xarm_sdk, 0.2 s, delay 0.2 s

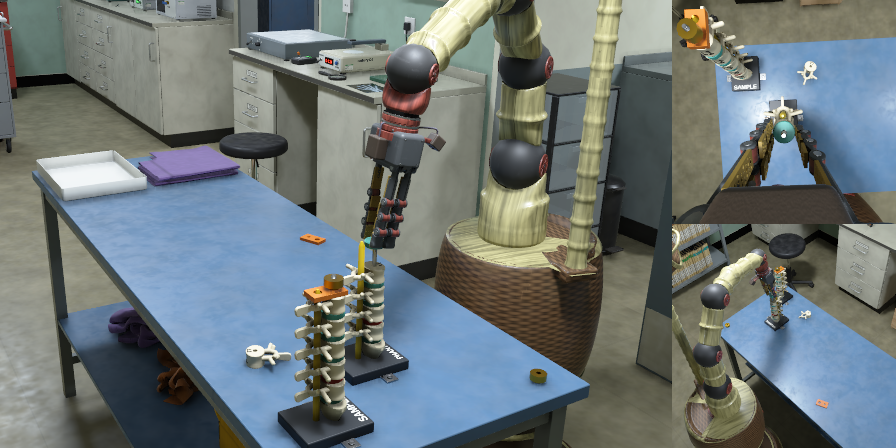R 506 401 255, 20 4 -98, 26 -97 1, 34. Base. Camera 923 1625 749, -25 -90 -35, -96 26 2
arm.set_servo_cartesian([505.6, 400.8, 255.5, 179.5, -11.5, 15.1])
arm.set_gripper_position(221)
base.move(0.0, 0.0, 0.0)

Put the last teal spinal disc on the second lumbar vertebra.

arm.set_servo_cartesian([505.2, 401.3, 218.5, 179.5, -11.6, 15.1])
arm.set_gripper_position(146)
base.move(0.1, 0.0, 0.0)
